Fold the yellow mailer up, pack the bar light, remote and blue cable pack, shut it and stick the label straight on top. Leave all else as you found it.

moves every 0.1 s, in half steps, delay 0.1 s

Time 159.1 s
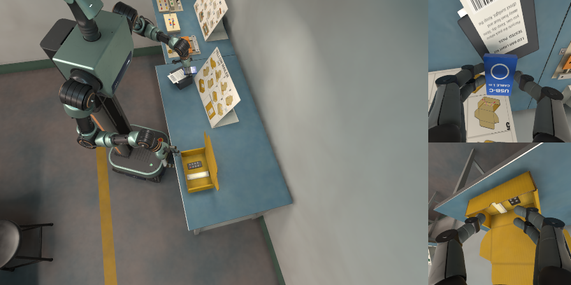C566 R475806355552585487523501597047t500467646i512532647m488532647e370782373 L485811510513598511478492597045t500532645i512469647m488470646e412766547

L480498433481488498500
hold
hold
R499498502
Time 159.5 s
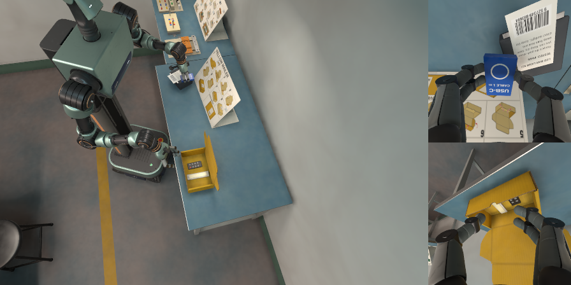C566 R475806355552585487523500597047t500467646i512532647m488532647e370782373 L482811502514599504473500596045t500532645i512469647m488470646e408771539

hold
hold
L498498499
L498500499
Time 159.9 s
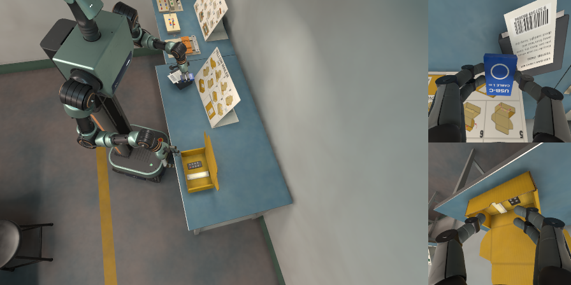C566 R475806355552585487523501597047t500467646i512532647m488532647e370782373 L483811502513599504473500596045t500532645i512469647m488470646e408771539

hold
hold
hold
B501498500
B502492500
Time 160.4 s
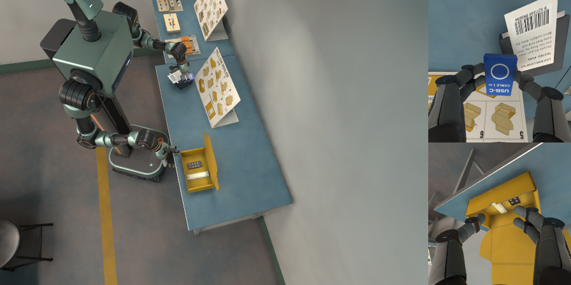C566 R475806355552585487523501597047t500467646i512532647m488532647e370782373 L483812502513599504473500596045t500532645i512469647m488470646e408771539

B504483499
B507474499
B510465498
B512457498
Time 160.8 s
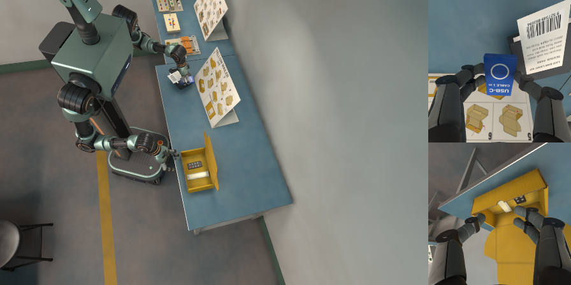C566 R475805345552585487523501597047t500467646i512532647m488532647e370782362 L483812492513599503474500596045t500532645i512469647m488470646e409772528

B513450498
B515444497
B517439497
B518436497
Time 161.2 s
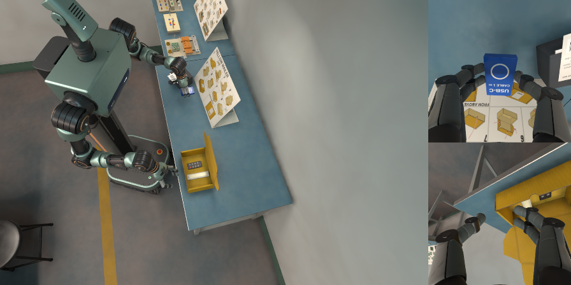C566 R475806321552585487524501597047t500467646i512532647m488532647e370782340 L484812468514599504474500597045t500532645i512469647m488470646e410772506

B519430497
B519429496
B519428496
B519430497
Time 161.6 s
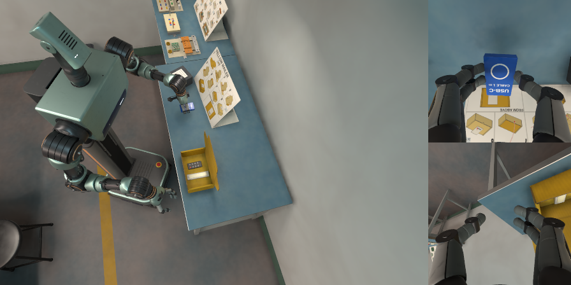C566 R475806289551585486525501597047t500467646i512532647m488532647e370782310 L485812436513599504475500597045t500532645i512469647m488470646e412771475

Li500509498 B518433497
B517436497
B516438497
B515443497
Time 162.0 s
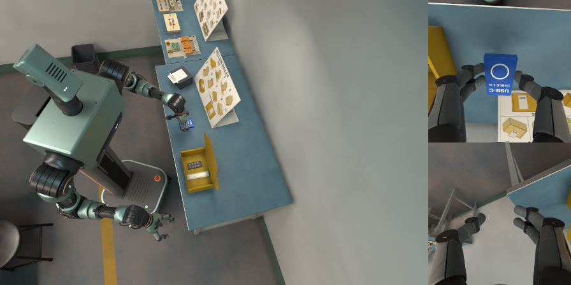C566 R474806261551585486526501597047t500467646i512532647m488532647e370782282 L486812407514599503476500597045t500532645i512470646m488470646e412771447

B514450497
B512456498
B509465499
B507474499
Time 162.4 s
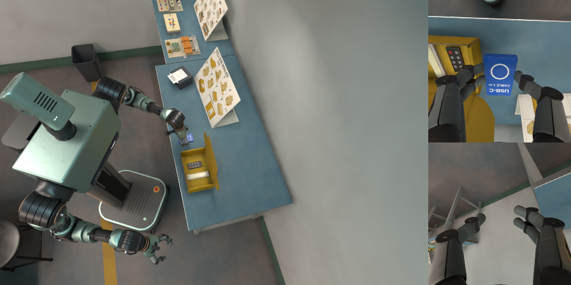C566 R473806240551585486526500596047t500467646i512532647m488532647e369782263 L486812387514599504477499597045t500532645i512470646m488470646e413771427

B505483499
B502492499
hold
hold
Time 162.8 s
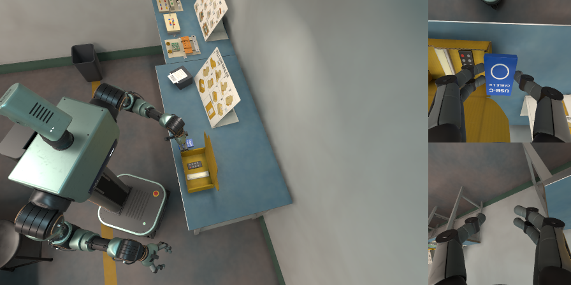C566 R473806235551585486527500596047t500467646i512532647m488532647e369782258 L486812382514599504477500597045t500532645i512470646m488470646e413771423

hold
hold
hold
hold
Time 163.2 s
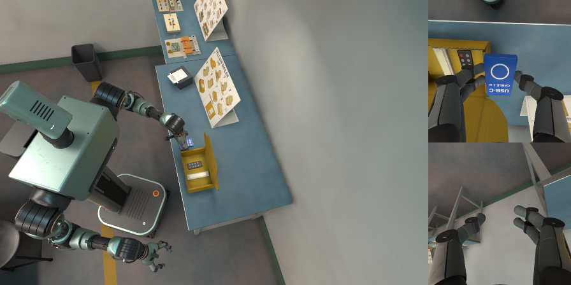C566 R473806236551585485527501596047t500467646i512532647m488532647e369782258 L486812383514599503477500597045t500532645i512470646m488470646e413771423

hold
hold
L516508475
L533518447500498500500
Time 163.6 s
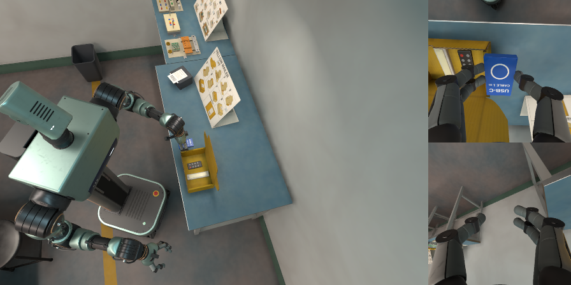C566 R473805236551585485527501596047t500467646i512532647m488532647e369782258 L487812381514599503477500597045t500532645i512470646m488470646e413774419

L546518419
L551508409
L545514417
L531534439
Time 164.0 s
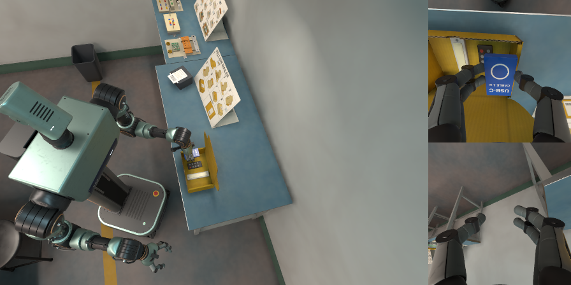C566 R473806235551585485527500596047t500467646i512532647m488532647e369782258 L497816364513599503476500597045t500532645i512470646m488470646e418783385

L516560467
L505578488
L500576500
L499564502
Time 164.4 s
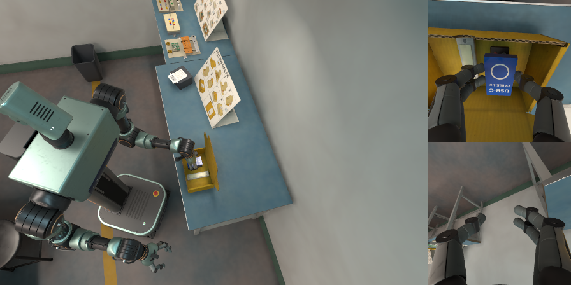C566 R473806236551585485527500596047t500467646i512532647m488532647e369782258 L500830360513599504476499597045t500532645i512470646m488470646e416784378

L499536502
L498514501
hold
hold
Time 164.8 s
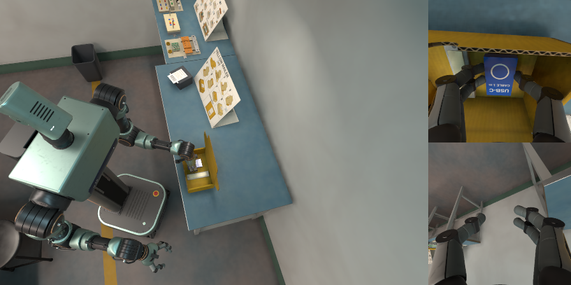C566 R473806236551585485527500596047t500467646i512532647m488532647e369782258 L500835360513599504476500597045t500532645i512470646m488470646e415784379

Lt500490498m500507499
Lt500495499i500504499m500503499
Lt500501500i500499500m500499500
Lt500502500i500498500m500498500
Lt500503500i500497500m500497500
Lt500503500i500496500m500496500
Lt500507500i500493500m500493500
Lt500508500
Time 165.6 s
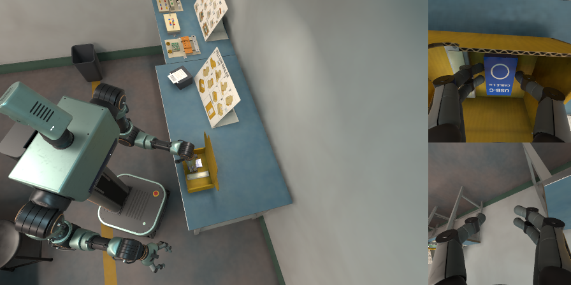C566 R473806236551585485527500596047t500467646i512532647m488532647e369782258 L500835360513599504476500597055t500536646i512464646m488464646e415784379

Lt500507500
Lt500505500
hold
hold
Lt500500499
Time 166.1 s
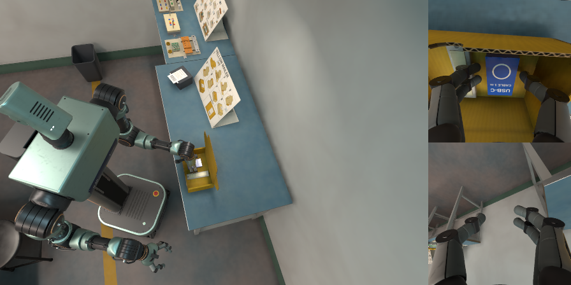C566 R473806236551585485527500596047t500467646i512532647m488532647e369782258 L500835360513599504476500597064t500542645i512461646m488461646e415784379

hold
Lt500499500
Lt500499500
hold
Lt500499500
L499498502t500499500
Lt500499500
Lt500499500
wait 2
L498462501
L498426501t500499501
L500404500
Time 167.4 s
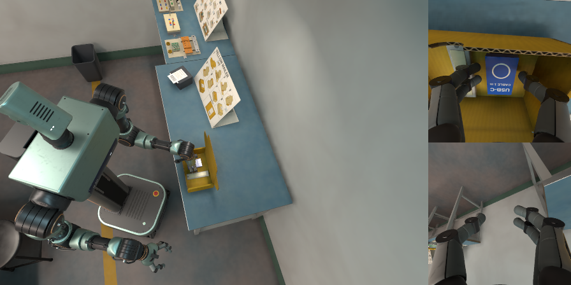C566 R473806236551585485527500596047t500467646i512532647m488532647e369782258 L500830360514599504476500597063t500541645i512461646m488461646e416784378

R498498501502502501500t500504500i500496500m500496500 L498412501t500496500i500504500m500504500
R505492505512506507500t500505499i500497499m500496499 L498442501496504501500t500488499i500512500m500512500
R512484507524512512500t500503500i500497500m500497500 L498474499494508502500t500488499i500512500m500512500
R515480508530514517500t500505499i500497500m500496500 L499492498492508502500t500489500i500511500m500511500
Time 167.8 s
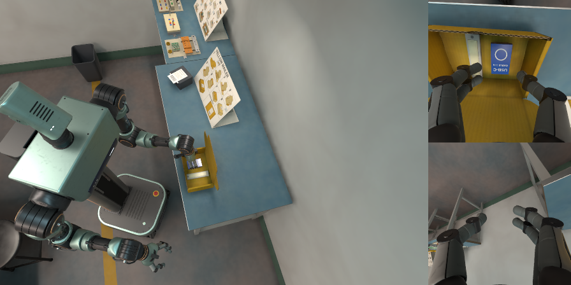C566 R474805236548587489529496595040t500471645i512529646m488528646e374782255 L499816360514599502478501598048t500533645i512467647m488468647e419784379

R515482508532516518500t500499500i500499500m500499500 L497494497493508504500t500494499i500504499m500504499
R515482508532516518500t500499500 L495494497493508504500t500498500i500502500m500502500
R515482508532516518500m500501500 L495494497492510502500t500495499i500504499m500504499
R515480508532514518500m500501500 L497494497492510502500t500488497i500510498m500510498
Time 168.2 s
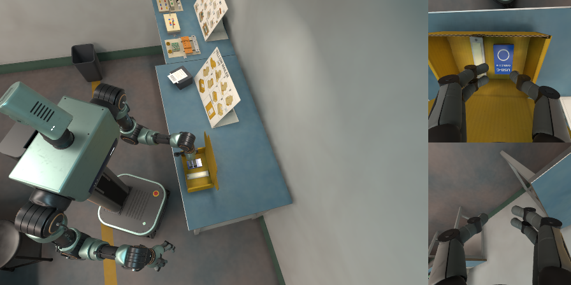C566 R477802238537593504542480589038t500471645i512528646m488527646e386781245 L499815359511599496484506598034t500525645i512474646m488474646e421783383

R513480509532514518500 L498494499492508502500t500499500i500501500m500501500
R515482508532516518500 L498494499492508502500t500504501i500498501m500498501
R515484508532516518500 L495494497492508502500t500507502
R515482508532516518500 L495494497492510502500
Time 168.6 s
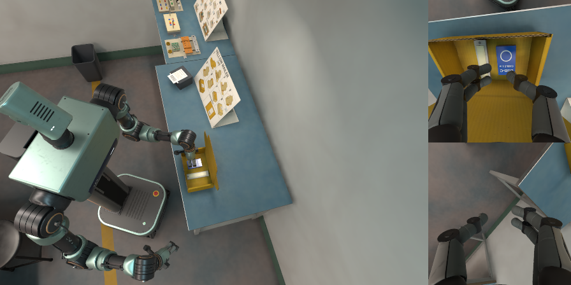C566 R480798240526594522554467577039t500471645i512528646m488528646e395778238 L499814358509599490490511599029t500523645i512477646m488477646e422783388

R513482509531516516500 L497494497492510502500
R513482509531516516500 L498492499492508502500
R513484509531516516500 L497492497492508502500
R515484508531514516500 L497494497492508502500
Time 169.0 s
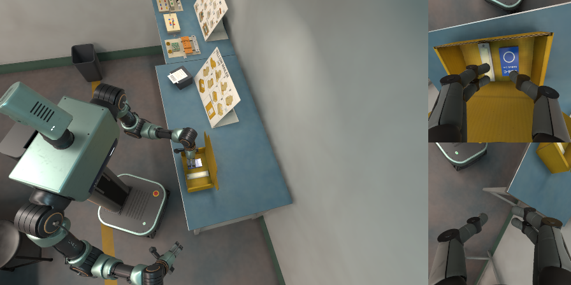C566 R483795242518590541567459562039t500471645i512528646m488528646e402774232 L498813357507599484496516599032t500525645i512476646m488476646e424782392

R515484508531514516500 L497494497492510502500
R515484508530516517500 L498494499492510502500
R513484509530516519500 L498494499492508502500
R513484511532516518500 L496494499492508502500
